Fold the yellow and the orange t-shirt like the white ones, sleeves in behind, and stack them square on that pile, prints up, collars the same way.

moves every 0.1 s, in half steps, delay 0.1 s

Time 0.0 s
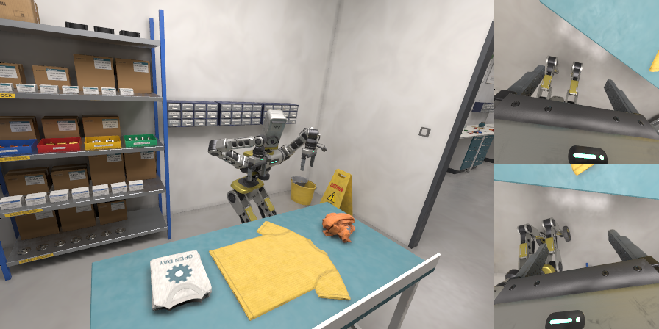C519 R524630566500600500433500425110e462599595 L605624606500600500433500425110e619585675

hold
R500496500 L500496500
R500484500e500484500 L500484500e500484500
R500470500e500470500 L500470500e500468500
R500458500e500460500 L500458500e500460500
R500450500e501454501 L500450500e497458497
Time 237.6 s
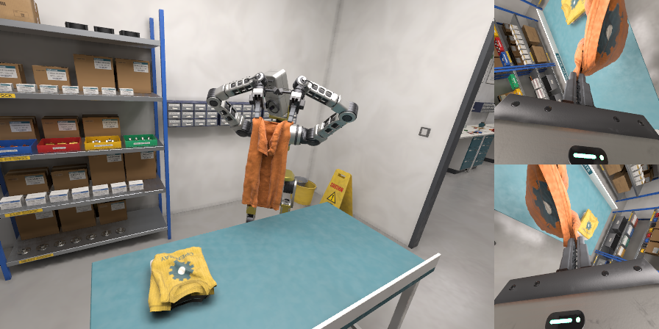C519 R512543540494578438479438424004e458528601 L549543530475578443521562576004e632528561

B500500416
B500500417
B500500419
B500500421
B500500423
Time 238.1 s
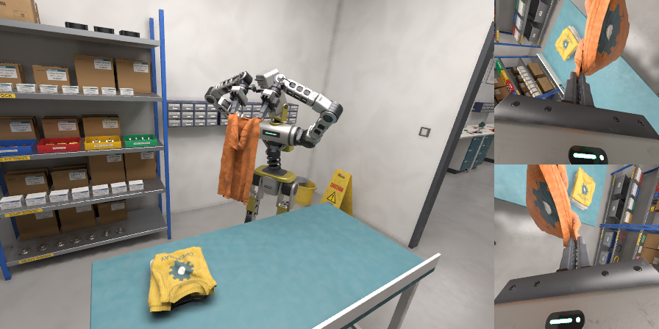C519 R481543561473578444455438436004e451528641 L512543539457578455545562564004e598528539

B500500425
B500500428
B500500432
L501500499 B500500437
R501500499 B500500442
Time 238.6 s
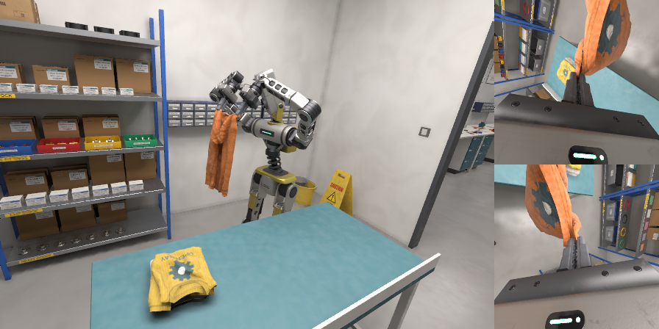C519 R463543585459578453439438450004e455528670 L487543555446578468561562550004e570529532

B500500447
B500500452
B500500457
L503500500 B500500463
B500500469
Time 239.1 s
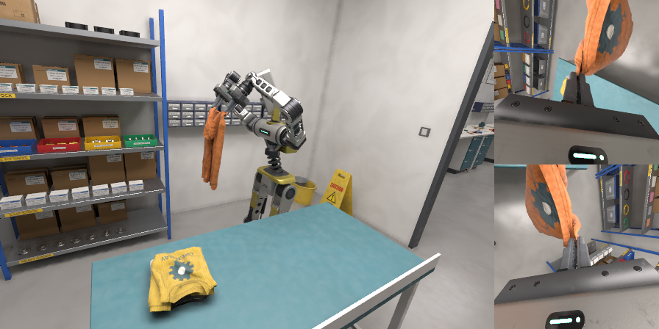C519 R455543602452578461431438462004e463528688 L474543569442578478569562538004e551529532

L501500499 B500500475
B500500482
R500500497 L501500499 B500500489
hold
B503500499
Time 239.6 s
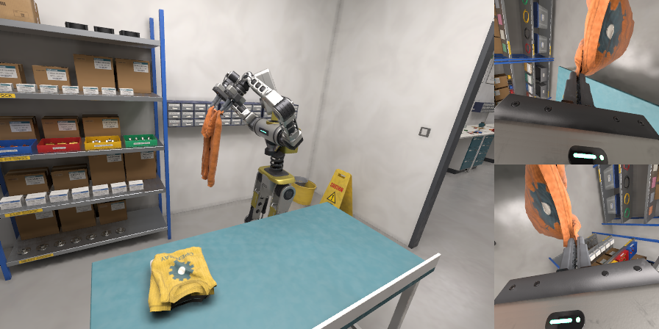C519 R453543608449578464429438466004e466528693 L470543574440578482571562534004e544529532

B508500500
B514500500
B521500500
B527500500
B532500500
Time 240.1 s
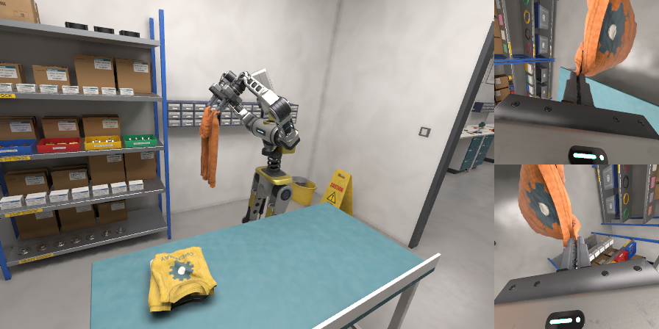C519 R445542604449578464429438466004e458528689 L462542570440578482571562534004e537529528

B537500500
B543500500
B548500500
B552500499
B556500499
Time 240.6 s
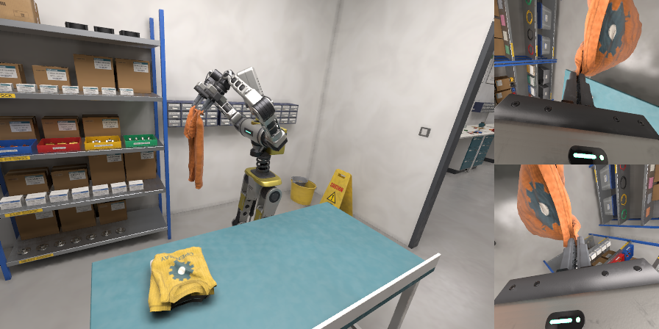C519 R423543594449578464429438466004e436528678 L440543559440578482571562534004e515529517

B560500500
B563500500
B566500500
B568500500
B570500500
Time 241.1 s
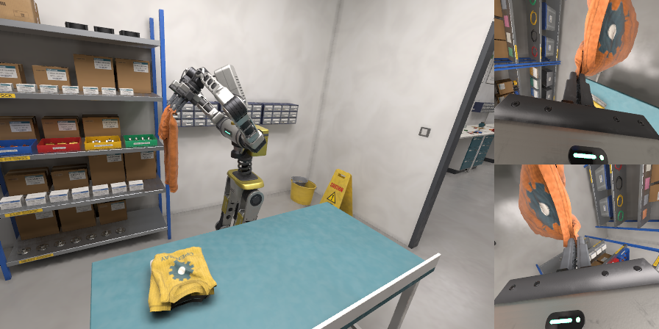C519 R392543578449578464429438466004e404528662 L409543543440578482571562534004e483529502

L499500499 B572500499
B573500499
B572500500
B572500500
B571500500
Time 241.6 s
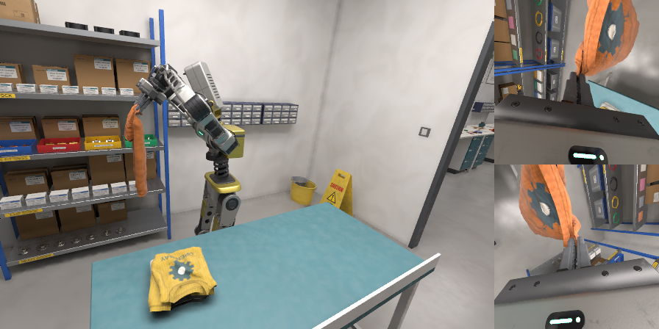C519 R359543562449578464429438466004e376528648 L376543527440578482571562534004e454529488

B570500500
B568500500
B565500499
B562500499
B559500500
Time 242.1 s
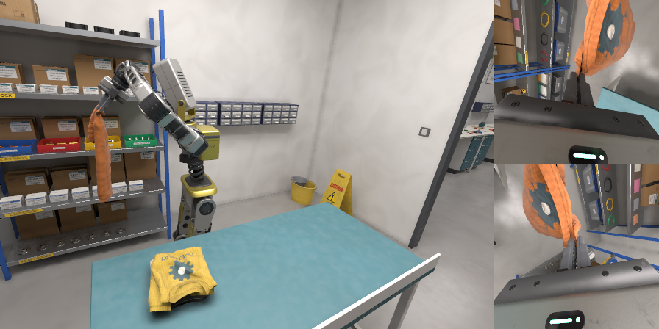C519 R322543544449578464429438466004e336528629 L339543509440578482571562533004e414529468

B556500500
B552500500
B547500500
B542500500
B536500500
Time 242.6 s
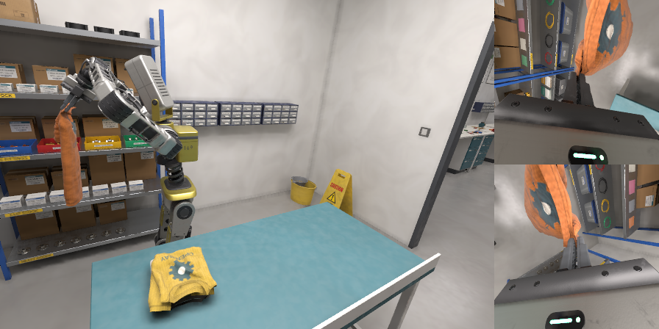C519 R299543533449578464429438466004e315528618 L316543498440578482571562533004e393529457

B531500500
B526500500
B520500500
B513500500
B507500500
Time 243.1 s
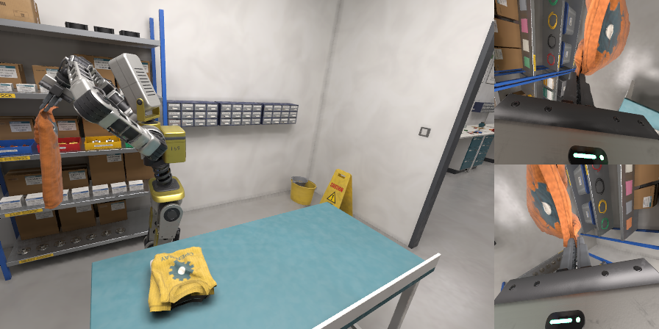C519 R286543526449578464429438466004e299528611 L302543491440578482571562534004e377529450

B502500501
B500500505
B500500512
B500500520
B500500527
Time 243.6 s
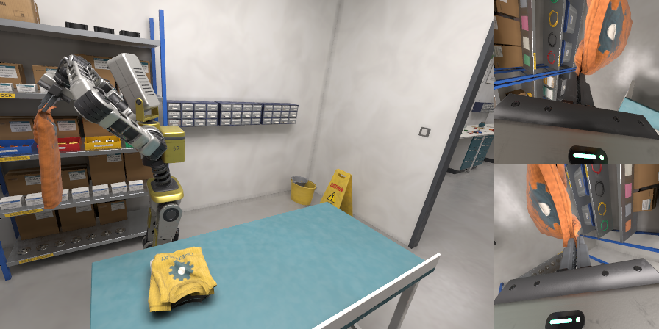C519 R287543522450578462430438464004e297528607 L305543488441578480570562536004e380529449

L501500499 B500500533
B500500539
R501500499 L501500499 B500500545
B500500551
R501500499500498500500 B500500556
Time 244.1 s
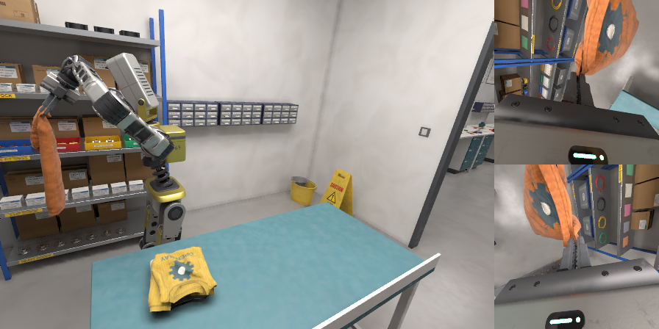C519 R293543506457578455436438453004e290528592 L317543475445578471563562546004e398529449

B500500561
B500500566
B500500570
B500500573
B500500576
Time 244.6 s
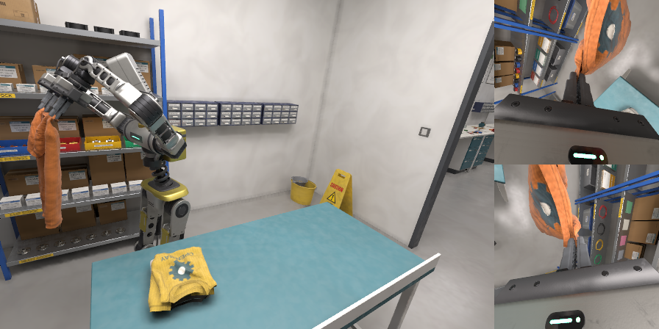C519 R307543485469578446449438440004e285528571 L337543461453578459551562560004e419529452

B500500579
L503500500 B500500581
B500500582
B500500583
L500498500500498500500 B500500583
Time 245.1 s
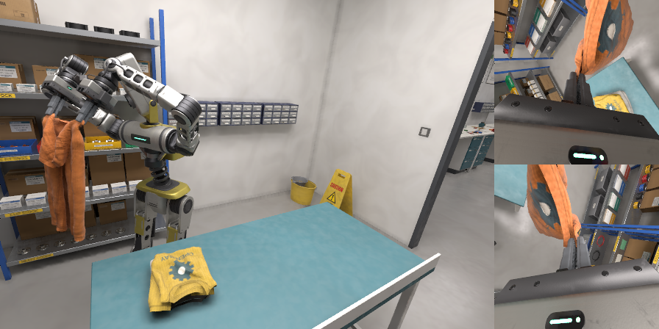C519 R333543463487578439470438427004e285528538 L369543449467578447531562572004e449529465

B500500583
L500500500 B500500582
B500500580
B500500578
B500500575
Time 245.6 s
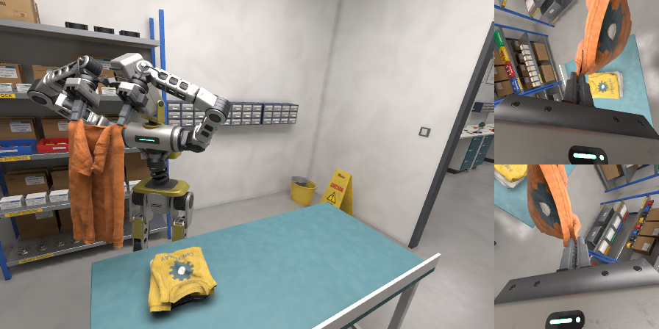C519 R365543450506578438494438421004e296528506 L403543447486578439506562578004e474529488

B500500572
B500500568
B500500564
B500500560
L497500500 B500500555
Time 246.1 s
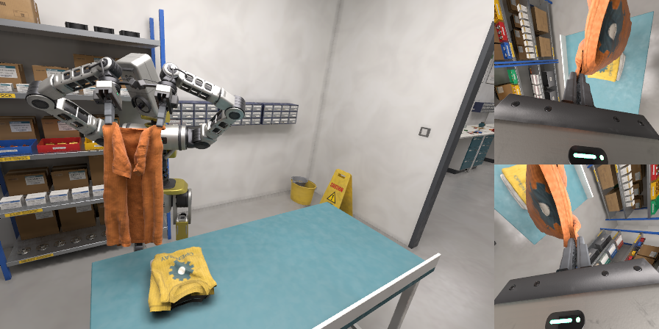C519 R396543447523578442516438423004e316528479 L434543455503578438484562577004e491529518

B500500549
B500500543
B500500537
B500500530
B500500524
